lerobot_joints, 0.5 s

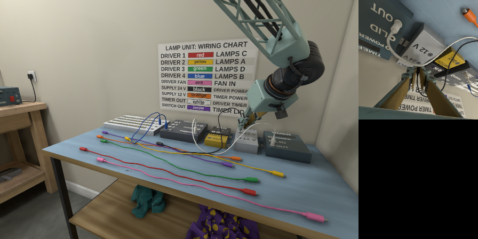R joints 48 67 56 52 59 -107, 927 -650 929, 60 35 -72, -50 87 0, 12. Torso joints 145. Camera 185 -648 1155, 89 36 -29, 38 -92 0
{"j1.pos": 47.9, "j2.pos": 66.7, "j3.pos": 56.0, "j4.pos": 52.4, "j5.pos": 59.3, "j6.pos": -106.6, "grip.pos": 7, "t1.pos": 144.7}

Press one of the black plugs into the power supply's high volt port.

{"j1.pos": 47.9, "j2.pos": 67.5, "j3.pos": 55.7, "j4.pos": 52.6, "j5.pos": 59.1, "j6.pos": -107.0, "grip.pos": 0, "t1.pos": 144.7}
